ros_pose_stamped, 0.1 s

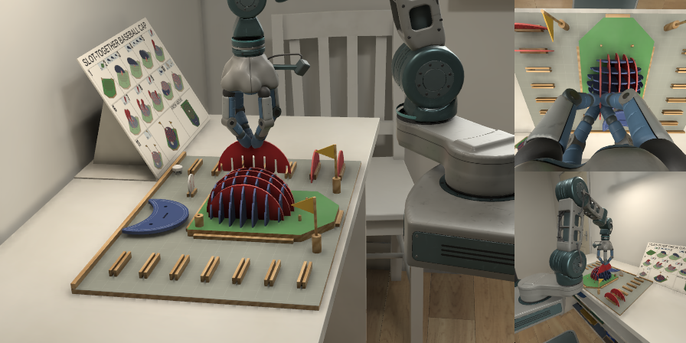R 479 47 910, 1 0 -100, 55 84 1, 5, tips 0 -12 157, 12 0 157, 0 12 157, -12 0 157. Base. Camera -162 1407 1426, 39 -84 -36, -91 -41 -5
pose: {position: {x: 0.4791, y: 0.0467, z: 0.9103}, orientation: {x: 0.285, y: 0.959, z: 0.003, w: 0.002}}
gripper: {position: 0.0052}
thumb: {thumb_x: 0.0000, thumb_y: -0.0121, thumb_z: 0.1567}
index: {index_x: 0.0123, index_y: 0.0000, index_z: 0.1570}
middle: {middle_x: 0.0000, middle_y: 0.0120, middle_z: 0.1571}
ring: {ring_x: -0.0123, ring_y: 0.0000, ring_z: 0.1570}
base: {forward: 0.0000, left: 0.0000, turn_left: 0.000}

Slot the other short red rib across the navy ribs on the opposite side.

pose: {position: {x: 0.4793, y: 0.0467, z: 0.8998}, orientation: {x: 0.285, y: 0.959, z: 0.004, w: 0.003}}
gripper: {position: 0.0000}
thumb: {thumb_x: 0.0000, thumb_y: -0.0059, thumb_z: 0.1537}
index: {index_x: 0.0013, index_y: 0.0000, index_z: 0.1512}
middle: {middle_x: 0.0000, middle_y: 0.0001, middle_z: 0.1504}
ring: {ring_x: -0.0013, ring_y: 0.0000, ring_z: 0.1511}
